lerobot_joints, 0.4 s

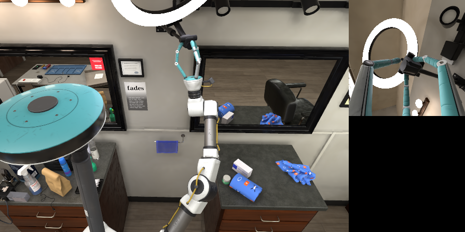R joints 141 19 -107 41 -75 -43 37, 660 -70 1851, 21 27 94, 59 74 -34, 43, tips 0 -27 198, 25 12 199, -26 13 199. Torso joints 263. Camera -167 -439 2164, 70 37 -61, 47 -88 0
{"j1.pos": 140.7, "j2.pos": 19.3, "j3.pos": -106.8, "j4.pos": 41.5, "j5.pos": -74.6, "j6.pos": -43.2, "j7.pos": 36.5, "grip.pos": 25, "thumb_x.pos": 0.0, "thumb_y.pos": -27.2, "thumb_z.pos": 198.0, "index_x.pos": 25.2, "index_y.pos": 11.8, "index_z.pos": 198.6, "middle_x.pos": -26.2, "middle_y.pos": 13.2, "middle_z.pos": 198.8, "t1.pos": 263.2}

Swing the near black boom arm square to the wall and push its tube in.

{"j1.pos": 141.4, "j2.pos": 20.4, "j3.pos": -106.2, "j4.pos": 47.3, "j5.pos": -68.6, "j6.pos": -43.1, "j7.pos": 25.7, "grip.pos": 16, "thumb_x.pos": 0.0, "thumb_y.pos": 0.3, "thumb_z.pos": 189.1, "index_x.pos": -14.5, "index_y.pos": -7.0, "index_z.pos": 182.6, "middle_x.pos": 13.2, "middle_y.pos": -7.0, "middle_z.pos": 182.7, "t1.pos": 263.3}
